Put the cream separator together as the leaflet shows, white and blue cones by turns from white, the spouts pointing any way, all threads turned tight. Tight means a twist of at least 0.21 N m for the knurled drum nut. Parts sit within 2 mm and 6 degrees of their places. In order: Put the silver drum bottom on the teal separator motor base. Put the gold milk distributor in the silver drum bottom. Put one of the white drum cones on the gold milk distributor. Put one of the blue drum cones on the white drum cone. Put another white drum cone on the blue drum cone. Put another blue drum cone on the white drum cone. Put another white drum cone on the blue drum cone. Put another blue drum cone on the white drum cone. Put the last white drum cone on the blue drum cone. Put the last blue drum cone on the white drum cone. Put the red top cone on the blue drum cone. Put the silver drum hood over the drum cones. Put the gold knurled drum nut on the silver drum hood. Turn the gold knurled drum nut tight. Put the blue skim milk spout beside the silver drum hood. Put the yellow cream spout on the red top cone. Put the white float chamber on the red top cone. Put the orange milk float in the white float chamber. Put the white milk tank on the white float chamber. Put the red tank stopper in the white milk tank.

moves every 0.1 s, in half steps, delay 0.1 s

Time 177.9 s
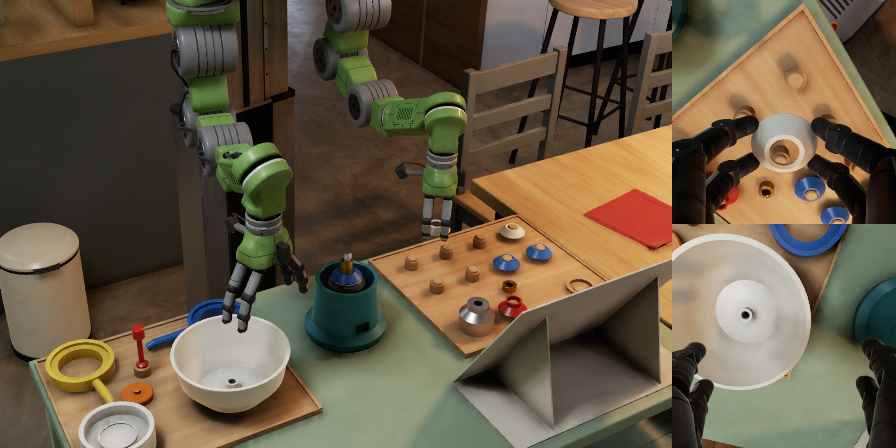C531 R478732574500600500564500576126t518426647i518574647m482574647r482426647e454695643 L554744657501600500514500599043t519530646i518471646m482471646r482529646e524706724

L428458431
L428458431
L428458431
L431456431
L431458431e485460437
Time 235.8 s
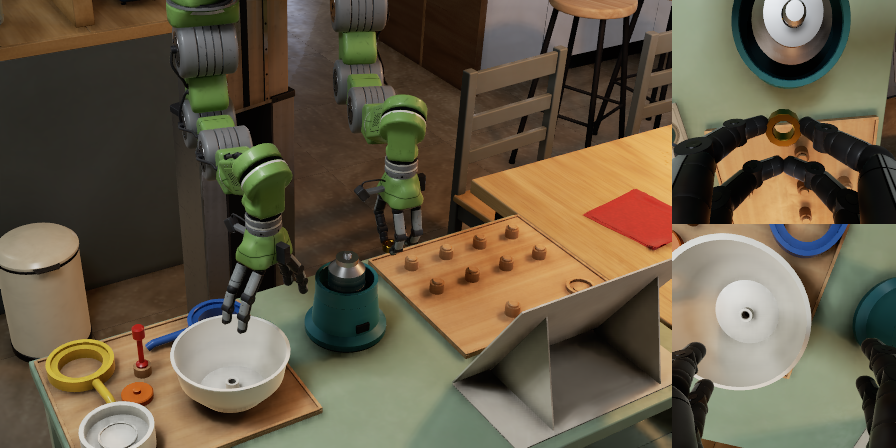C531 R477732574500600500565500576126t518426647i518574647m482574647r482426647e454697643 L531730623501600500455500590023t518519646i518480646m482494642r482506642e520694694

L431476480499480501500
L447494487499484501500
L464506492499490501500t500487496i500518494m500503499r500497499
L483506498t500491498i500512497m500497501r500503501
L494502500500498500500t500492498i500510498m500496502r500504502
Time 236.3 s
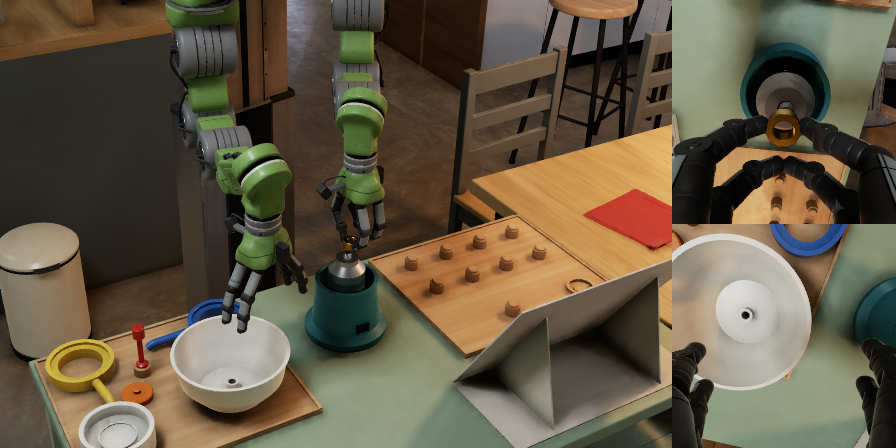C531 R477732574500600500565500576126t518426647i518574647m482574647r482426647e454697643 L516727618500600500443500582023t518519646i518479647m482494642r482507642e515693690

Li500511497
L500498503499500501500
Lt500493497m500498500r500502500
L502498504t500493498i500511497
hold
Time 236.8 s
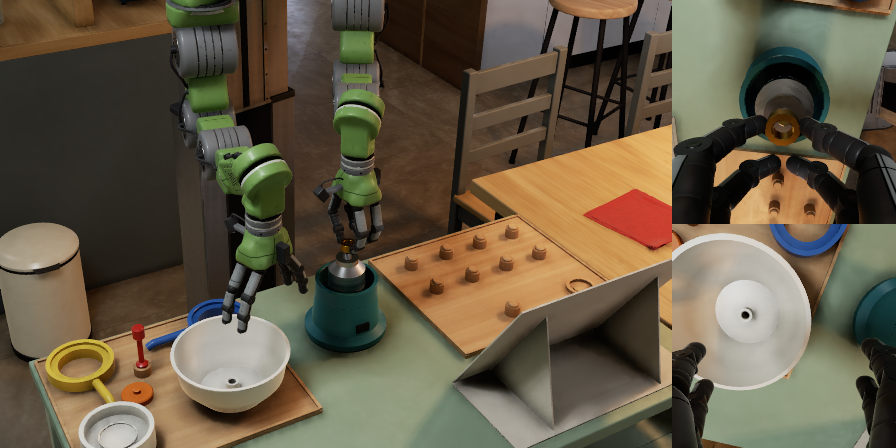C531 R477732574500600500565500576126t518426647i518574647m482574647r482426647e454697643 L515728618500600500442500582024t518519647i518478647m482489644r482511644e515693690

L497502503i500511496
L494504503m500501500r500499500
L497506503t500492497e501498499
L500504503e501496499
Re501502499 L500504503500500500500e500496500
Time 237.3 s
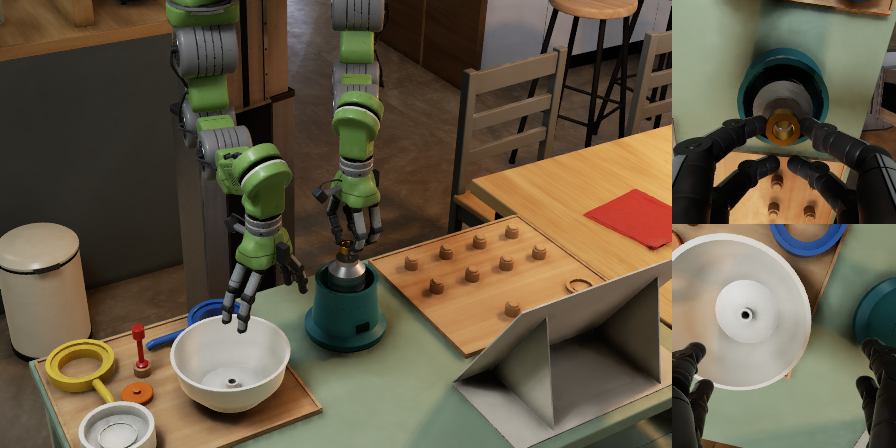C531 R477732574500600500564500576126t518426647i518574647m482574647r482426647e454696643 L515729618500600500442500582024t518519647i518479647m482490644r482511644e515693691

L500506503e501500499
hold
Lt500492498i500511497m500501500r500499500
L502498504
hold
L502500504500508500500
